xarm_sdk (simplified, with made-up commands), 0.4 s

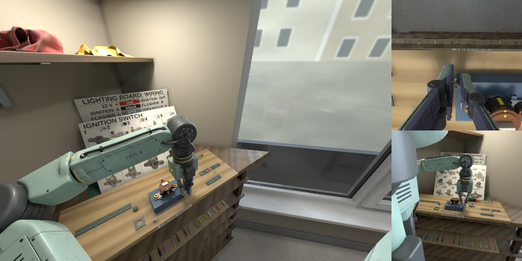R 538 -166 71, 0 0 -100, -11 99 0, 8. Base. Camera 236 -44 484, 77 -43 -47, -48 -87 0
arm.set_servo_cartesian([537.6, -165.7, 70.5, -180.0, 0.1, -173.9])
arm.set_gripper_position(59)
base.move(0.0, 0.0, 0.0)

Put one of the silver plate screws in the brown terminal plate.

arm.set_servo_cartesian([534.0, -165.8, 105.3, -180.0, 0.2, -174.0])
arm.set_gripper_position(56)
base.move(-0.1, 0.1, 0.0)
